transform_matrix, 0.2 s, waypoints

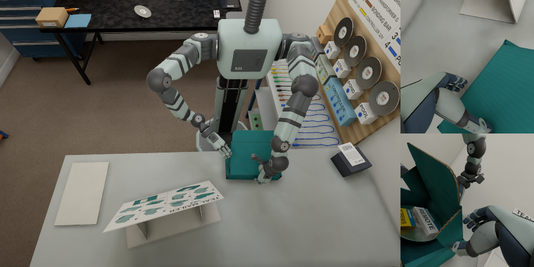R 468 -96 983, 30 49 -82, 76 39 52, 42, tips 14 12 105, 18 67 105, 4 67 105, -10 68 102. L 547 51 950, -65 -1 -76, -76 11 65, 81, tips 13 8 103, 18 -89 104, 3 -90 105, -11 -90 102. Base. Camera 886 -222 1874, -50 0 -86, 0 100 0
right matrix: -0.576 0.761 0.300 0.468 0.776 0.393 0.493 -0.096 0.257 0.517 -0.817 0.983; gripper: 0.042; thumb: 0.014 0.012 0.105; index: 0.018 0.067 0.105; middle: 0.004 0.067 0.105; ring: -0.010 0.068 0.102
left matrix: -0.071 -0.756 -0.651 0.547 -0.994 0.106 -0.013 0.051 0.079 0.646 -0.759 0.950; gripper: 0.081; thumb: 0.013 0.008 0.103; index: 0.018 -0.089 0.104; middle: 0.003 -0.090 0.105; ring: -0.011 -0.090 0.102
base: 0.000 0.000 0.000

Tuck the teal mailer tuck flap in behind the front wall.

right matrix: -0.725 0.689 -0.003 0.393 0.654 0.690 0.310 -0.121 0.216 0.222 -0.951 1.039; gripper: 0.043; thumb: 0.013 0.012 0.104; middle: 0.004 0.066 0.105; ring: -0.011 0.067 0.102
left matrix: -0.080 -0.760 -0.645 0.544 -0.994 0.113 -0.009 0.049 0.080 0.641 -0.764 0.949; thumb: 0.013 0.006 0.103; index: 0.018 -0.088 0.104; middle: 0.003 -0.089 0.105
